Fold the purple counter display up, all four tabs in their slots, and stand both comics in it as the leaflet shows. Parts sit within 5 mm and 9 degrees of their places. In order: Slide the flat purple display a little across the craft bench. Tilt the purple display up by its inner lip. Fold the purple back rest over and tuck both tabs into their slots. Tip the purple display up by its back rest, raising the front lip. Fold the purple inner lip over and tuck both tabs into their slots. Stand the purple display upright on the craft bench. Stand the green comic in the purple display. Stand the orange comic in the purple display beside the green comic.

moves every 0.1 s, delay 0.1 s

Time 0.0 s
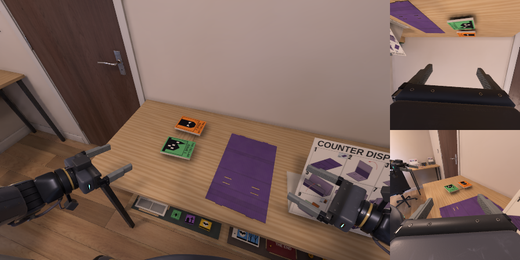C544 R574614315431518570571498570110e582538247 L443615336563527573424501565110e428538250

hold
L500500499 B496500494
B487499480
R500499498 L500499498 B474497463
B463496447
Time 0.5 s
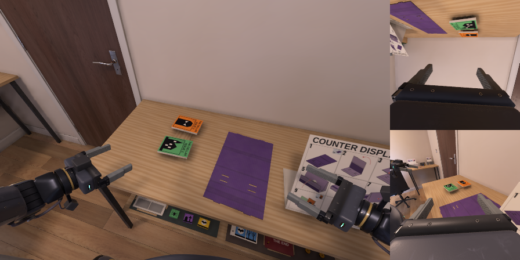C545 R574614315431518570571498570110e582538248 L443615336563527573424501565110e428538249

B457497439
B458497439
B462497444
B471497456
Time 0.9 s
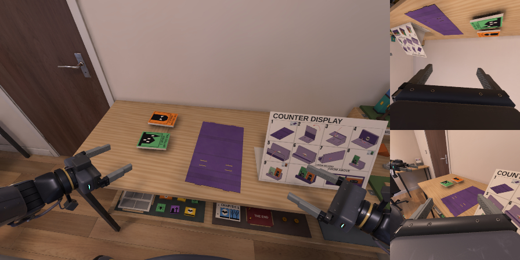C544 R574614316431518570571498570110e581538251 L443615337562527573424501565110e428538251

B483499475
hold
hold
hold
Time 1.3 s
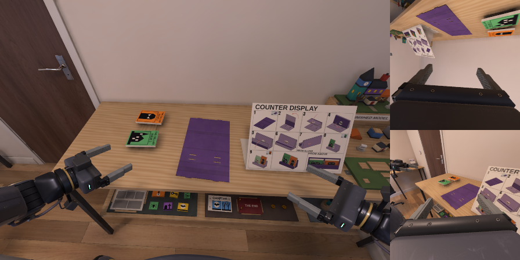C544 R574614316431518570571497570110e582538247 L443615337562527573424501565110e428538250

hold
hold
hold
hold
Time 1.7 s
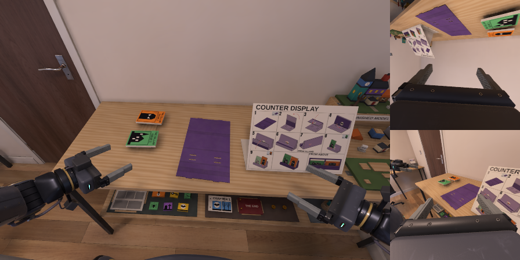C544 R574614316431518570571498570110e582538247 L443615336562527573424501565110e428538250

R495501504502496497500 L503503505498502498460
R488503510505491493500 L507507512496504496460
R478510521508484486500 L515514524492508492460
R469517530510478480500 L523518534488511489500
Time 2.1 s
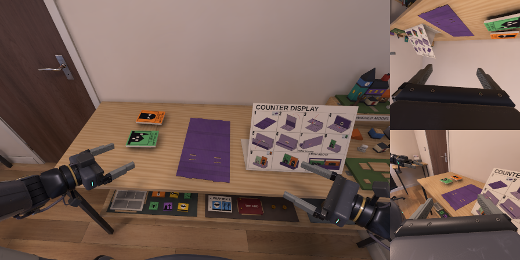C544 R571615319426519565564489576110e584539248 L445617340567527570427507568110e426539254

R465523534510475475500 L527521538486512487500
R465527534509476472500 L528520538485513487460
R467530532509478470500 L528520537484513486460
R468532530509479469500 L528519538484512485460
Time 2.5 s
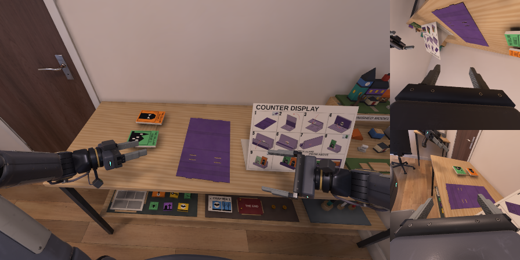C544 R557626332419541541526461589110e592543256 L456625356583526550444534576064e415547276

R470533529509480468500 L527519537484511485468
R471532528509482467500 L526519537483510485500
R473532527510484468500 L525519536483509485500
R473531527510484468500 L525519536483509485500
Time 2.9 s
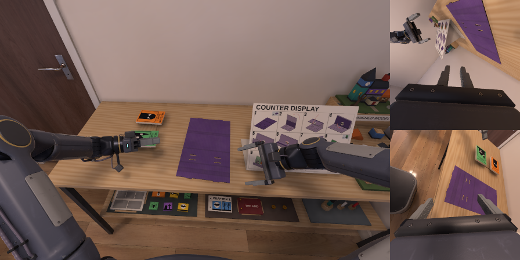C545 R544640345435571527479449583110e594546269 L468634372594515530467563571025e411563301

R473531528511483468500 L526520537483508485500
R473529529512482468500 L526521538482506486500
R474528529513482468500 L526521537483505487500
R474526530513482469500 L525519535484504489500
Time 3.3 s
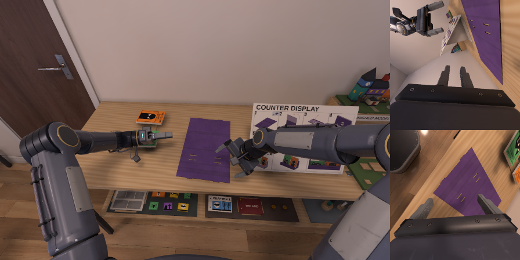C545 R532653357465590528437456564110e581548286 L479643388599501516490584554025e415585320

R474523531514482470500 L519514527488502492500
R474521532515481470500 L512509518492501495500
R475517530516480471500 L505503508
R478513527516481473500
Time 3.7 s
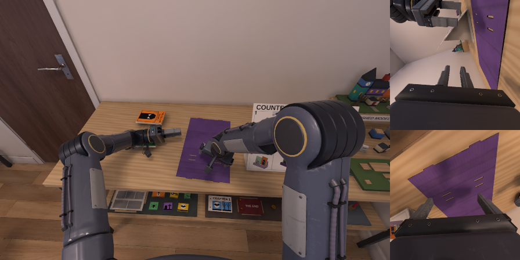C545 R521663370495591542409479535110e548550297 L486649398599492513502591540025e423602330

R484508520513485480500
R490505513509490487500
R499503506504496494500
R501501501
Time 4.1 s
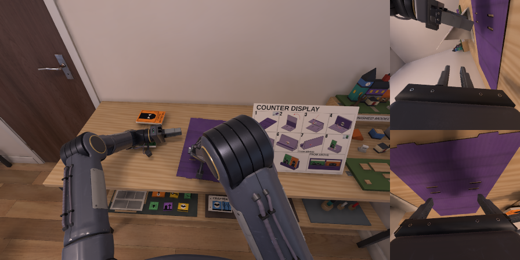C545 R514666378508582556401500514110e519558295 L486649398599492513502591541025e423603330

hold
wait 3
R502500498
R503500498 L502498498
hold
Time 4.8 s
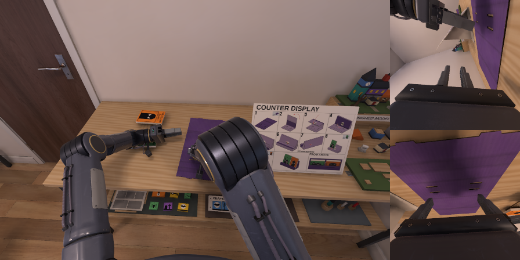C545 R514667378508582556401500514110e517559295 L486649398599493513501591541025e423603330

hold
R501499499
hold
R501505499
R501516499
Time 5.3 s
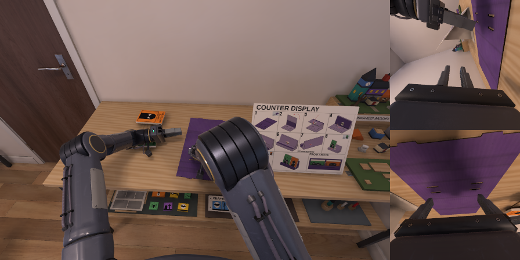C545 R515667378508582556401500514110e517558294 L486649398599493513501591541025e423603330

R500521499
R500519499
R501512497
R502505493
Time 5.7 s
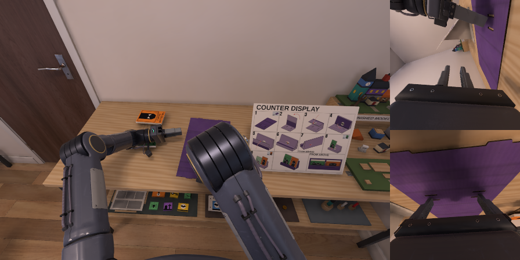C545 R514674378508582556401500514110e512564297 L486649398599493513501591541025e423603330

R503501488500499500500
R504500482500498500500
R506500476500497500500
R507500472500497500500
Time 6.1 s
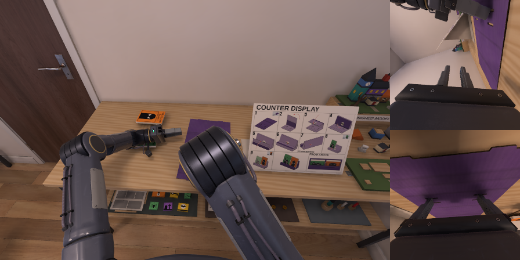C545 R515675374507582557401500513110e509564294 L486649398599493513501591541025e423603330

R507501471500497500500
R506501472500497500500
R507501472499497500500
R507501474499498500500
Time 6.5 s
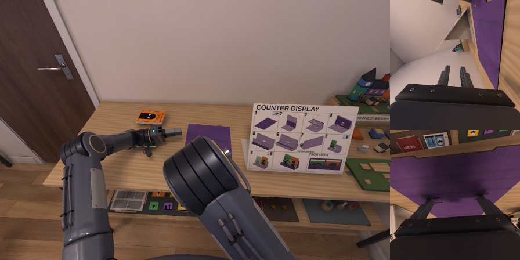C545 R518675363505582558400500508110e504562286 L486649398599492513502591541025e423603330

R506501479499498500500
R503501485
R502501491500499500500
hold
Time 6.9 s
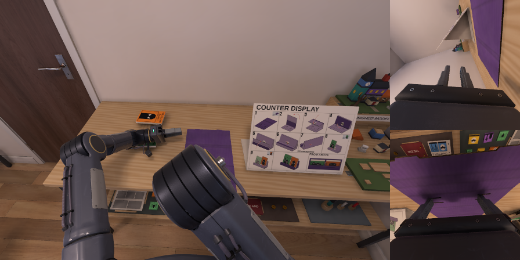C545 R520675355503582557400500505110e502561282 L486649398599493513502591541025e423603330

hold
R501500499
hold
R501499498
R500497497
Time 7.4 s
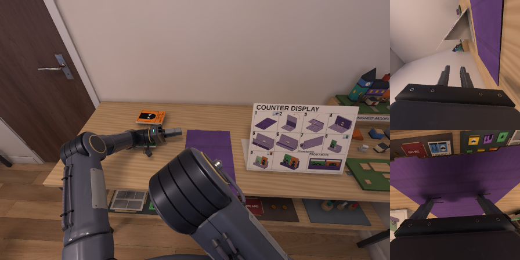C545 R520675354503582557400500505110e501561281 L486649398599493513501591541025e423603330

R499494492
R497492483
R495493473
R494496463e486498466
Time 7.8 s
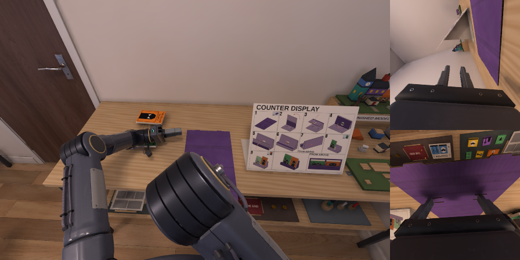C545 R519673349503582557400500505110e501560277 L486649398599493513501591541025e423603330

R494500462e483503465
R495503468e485506472
R497506477e487508482
R499507488e490509493
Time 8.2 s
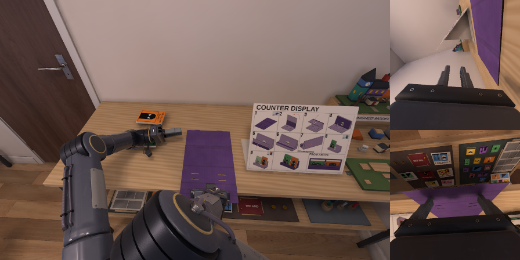C545 R516674335503582558400500505110e495560263 L486649398599492513502591541025e423603330

R501508495e492509500
R501508498e494509503
R501507499e495508505
R501506501e495507505
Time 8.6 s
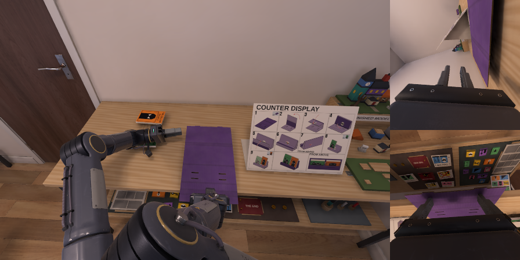C545 R516677333503582558400500505110e491564261 L486649398599493513501591541025e423603330

R501505501
hold
R501502500
hold
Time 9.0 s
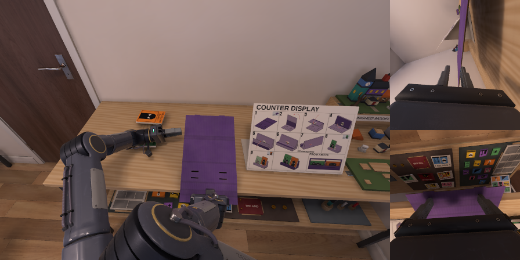C545 R516678333503582557400500504110e490566262 L486649398599493513501591541025e423603330

hold
hold
R501500500
hold
hold
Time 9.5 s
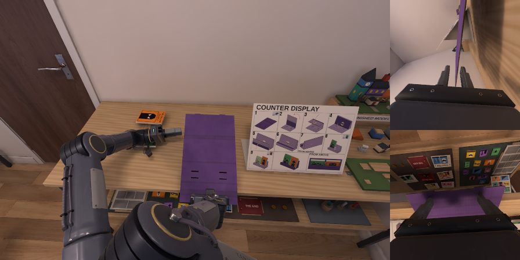C545 R516679333503582557400500504110e489567262 L486649398599493513501591541025e423603330

L508503499499500500500
L515506499
L520504500
L519500501500500500475
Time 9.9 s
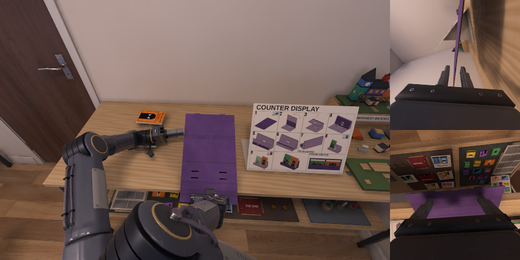C545 R516679333503582557400500504110e489566263 L489650398599493513502592540025e425604331

R500500500 L514499501
L507499500
hold
hold
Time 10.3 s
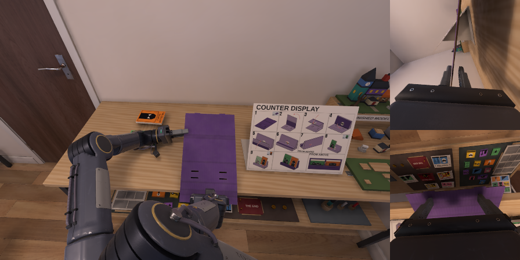C545 R516679333503582557400500504110e489567263 L494650399599492513502592540010e427604332

hold
hold
hold
R501492501 L500495498505500500500
R502483503501500500500 L501491496511500499500
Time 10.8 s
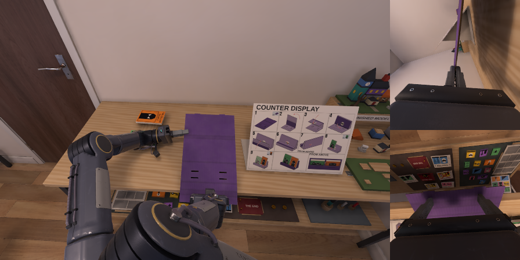C545 R516678334503582557400500504110e489567263 L494650399599492513502592540002e427604332

R502480508502500500500 L501488494517500499500
R502482514503500500500 L501487492521500499500
R502484518504500500500 L500487491523500499500
R502485519505500499500 L500486490525500498500
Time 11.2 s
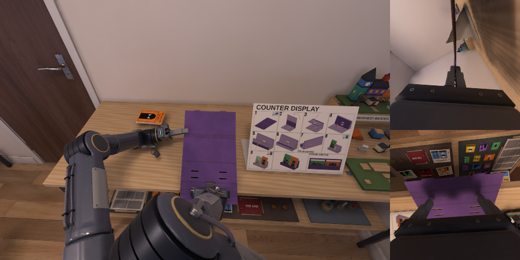C545 R516671338502580560400500504110e495560262 L494646397599488511503579562002e425603331

R502488518505500499500 L500487490527501498500
R501491516504500500500 L500487490529501498500
R502494515504501500500 L500489489531500499500
R501496513503500500500 L500490489532500499500
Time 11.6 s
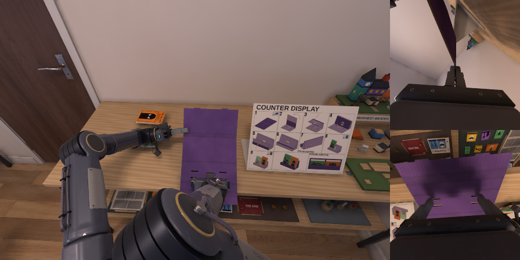C545 R517666346503576564400500505110e495560263 L494640393598483505504549587002e423602330

R501500510502500500500 L500492489533500498500
R502503508 L501494490532500498500e502503502
R502506506501500500500 L501497490532500498500
R501507504 L501500489532500498500
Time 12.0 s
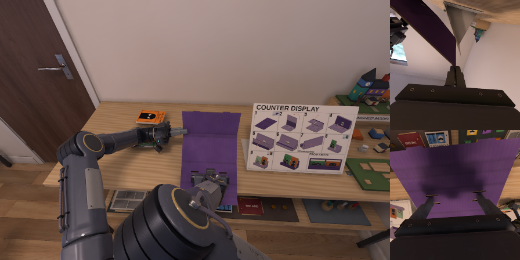C545 R517667350503575566400500505110e494562266 L494638389598481497504506600002e422602330

R500507503 L500503488532500498500
R500507503 L500505488532500498500
R501508503 L501509487532501498500
R501510503e491514505 L501512486531501498500
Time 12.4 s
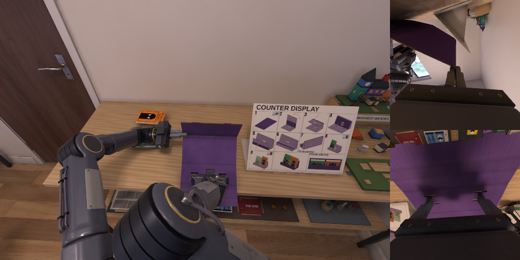C545 R517670352503575567400500504110e492566269 L494639385598482489504461592002e422603330

R501510502 L500513487530501498500
R501510501 L500513488531501498500
R501511500 L501512492532501498500
R501512500 L501510498532501498500
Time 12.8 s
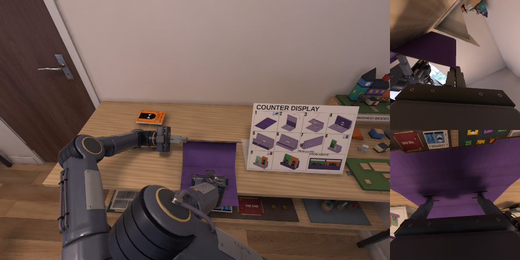C545 R517674353503574567400500504110e489570270 L494645380597487482503426567002e421605330

R501511499 L501508503531501498500
R501511499 L501506505530500498500
R501511499 L501504506529500498500
L501504506530500498500
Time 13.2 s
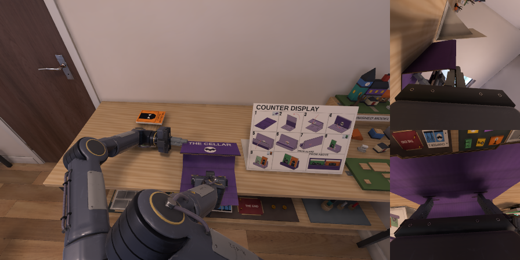C544 R517675354503573568400500505110e487573270 L494649381597494477502405531002e422609331

L501504505530500498500
L501504504531500498500
L501503503531500498500
L501503502532500498500
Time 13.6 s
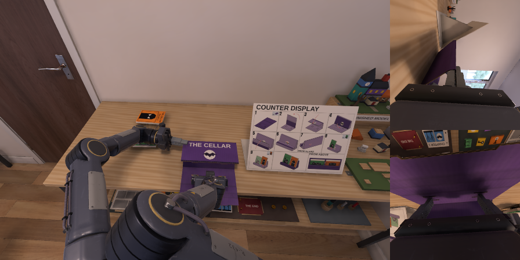C544 R517674354504573568400500505110e486573270 L494652383597502476499401490002e423610332

L500503501532500498500
L500502500531500498500
R501510498 L500499496528499499500
R501509498 L500497491525499499500e488482492
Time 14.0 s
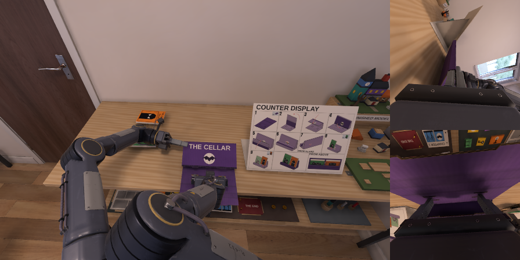C544 R517674354504573568400500505110e486574270 L494654382597510478497414449002e420609331

L499496487524500498500
R501508498 L499497485521500499500
R501507498 L499499483520500499500
R501506498 L499501483518500499500
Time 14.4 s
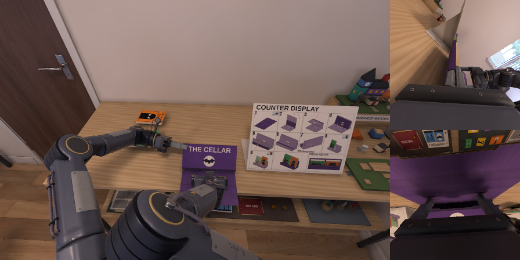C544 R517675354504573568400500505110e487573270 L494653377597514483496435424002e415602327

L499502483516500499500
R501505498 L499503484515500500500
L500504489509500500500
hold
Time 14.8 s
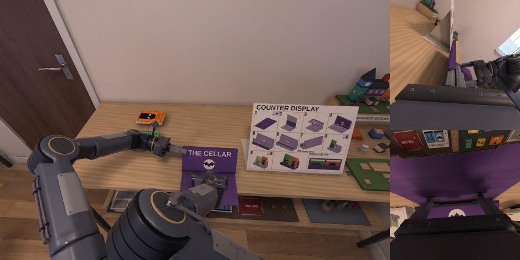C544 R517674354504573568400500505110e487573270 L494652371598517486496454411002e409598322

hold
L500503498
L500503496501500500500
L499504487507500500500
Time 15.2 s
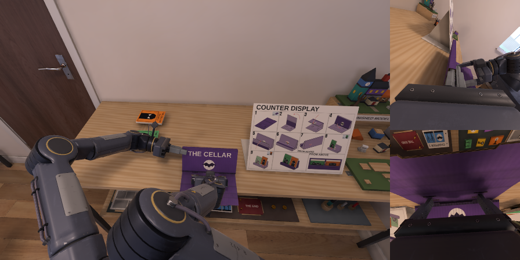C544 R517674354504574568400500505110e487573271 L493653371598517486495455411002e409597322

L499506478513500500500
L499508482510500500500
L500509492
L500509498
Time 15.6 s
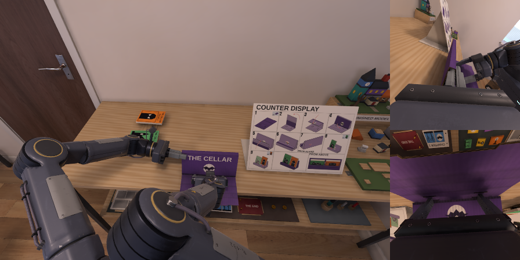C544 R517675354504573568400500505110e487573271 L493653366598517489495468406002e405596318

L500510498
L500511499
L500510500500500502500
L500510501501500502500
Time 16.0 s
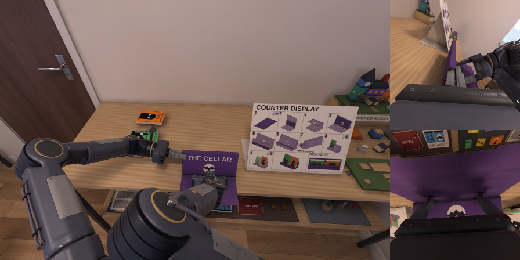C544 R517675354504573568400500505110e487573271 L493653366598516489495467406002e404597319

L500511502
L500513501500499502500
L500515498498499502500
L500515494501499502500
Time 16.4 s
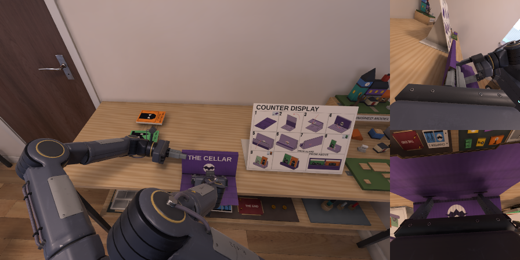C544 R517675354504573568400500505110e487573271 L493654367598516489495468406002e405597319

L499513488506500503500
L499512484508501503500
L499512483508501504500
L500510489503501504500
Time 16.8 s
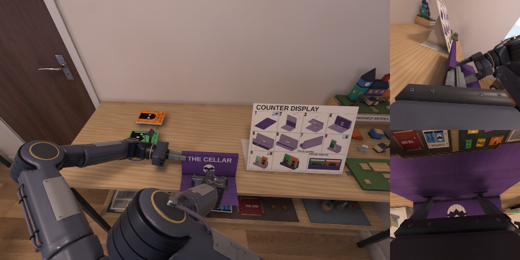C544 R517675354503574568400500505110e487573271 L493653364599515492496476403002e402597317

R501505499 L500508496498501504500
hold
hold
hold
R501500496497499499460
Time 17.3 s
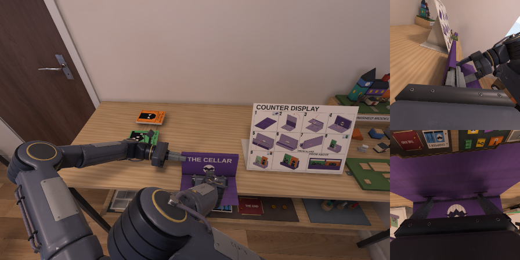C544 R517674354503574568400500505110e487572271 L493653363598516492496477403002e401597316

R501495493494496496460
R500491483487489492460
R499487474481482489500
R498485472480479491460
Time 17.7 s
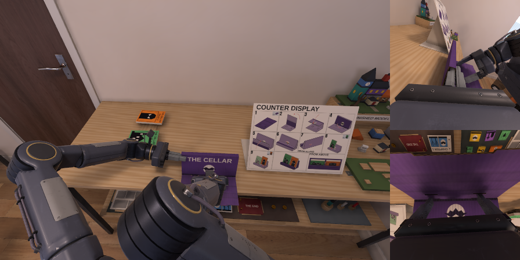C544 R517673350503579561400506497108e495563273 L493653363598516492496477403002e402597316

R497485477483479496460
R496484480485480500460
R496482484489480504461
R496481488492480508500
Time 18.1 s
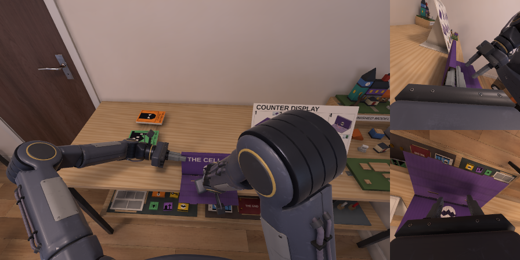C544 R516667340495592538407510466050e536544284 L493653363598516492496477403002e401597316

R496482490493480510500
R498482494496481511500
R500482497499482513500
R502483498502482514500
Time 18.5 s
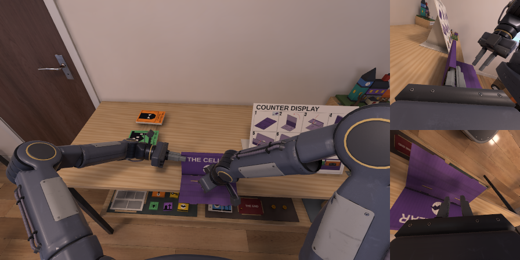C545 R514659336475593526420494440026e568545289 L493653363598516492496477403002e401597316

R504482500504482516500e558520496
R506481502506481517500e557524494
R508481503509481517500e556530492 L500507497499501503500
R511480503512479519500e559538489
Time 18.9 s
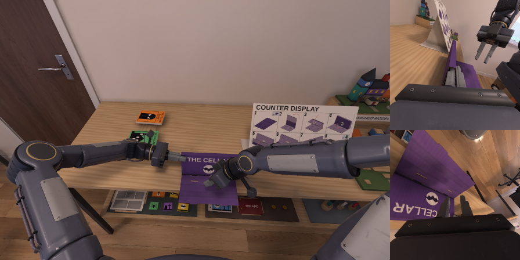C544 R515652336449584520440483422026e592553287 L493654363598516492496477403002e401597316

R514479503516479520500e562548486
R518478503519479521500e565561483
R522479501522479522500e562573479
R525480499525480521500e552579476
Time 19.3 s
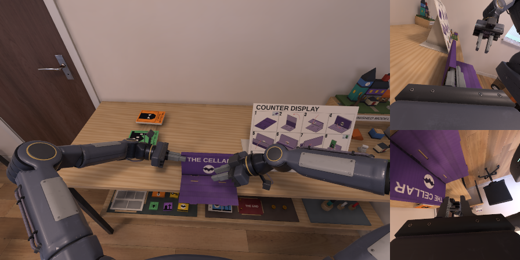C545 R521643338423562516471489405026e617572281 L493654363598516491495477403002e401597316

R528482496527482520500
R529485493529484518500
R531488490531486518500
R531490487532488516500
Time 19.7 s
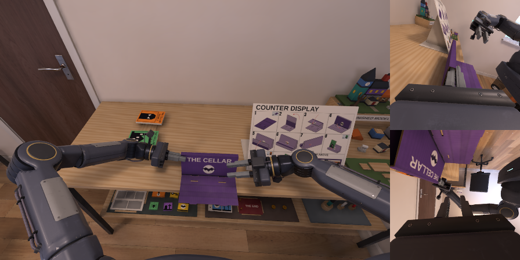C544 R532635337406532511496521402026e635603269 L492654363598516491495477403002e401597316

R530492483533490514500
R526495481535493511500
R522499480536495509500
R515500484532497506500e491548480
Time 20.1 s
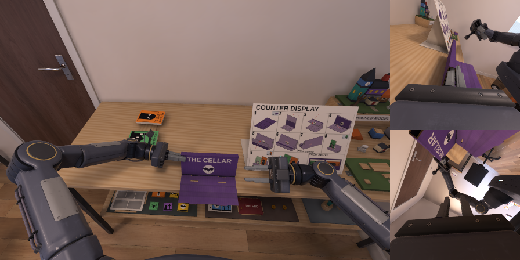C544 R545632331400508506500564423026e637631257 L492654363598516491495477403002e401597316

R505501491521499502500e492532491
R499500495512500500500e495516497 L500505497
R498500498505500500500e498505500 L500500498497501502500
L501492499495500502500
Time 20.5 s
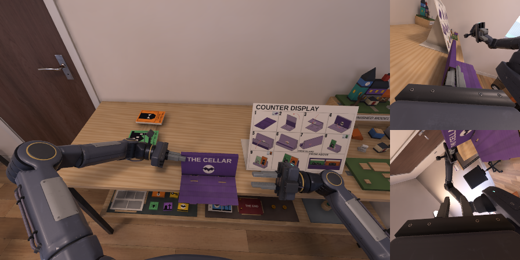C544 R548632326400500505498586449026e634645251 L492653363598516491495477403002e401596316

L501480501494500501500
L501471503492500500500
L501469505488499499500
L500469506484499499500
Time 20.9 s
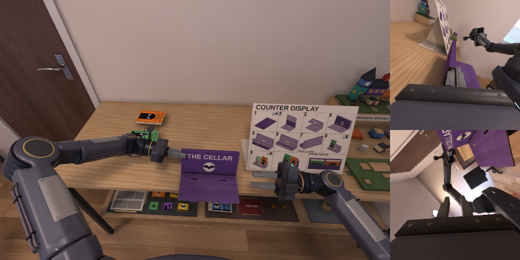C545 R548632326400500505497587450026e634645251 L493647364598517490495468405002e402591315

L500471506481500500500
L500473506480500500500
L500475506481500500500
L500479505484500500500
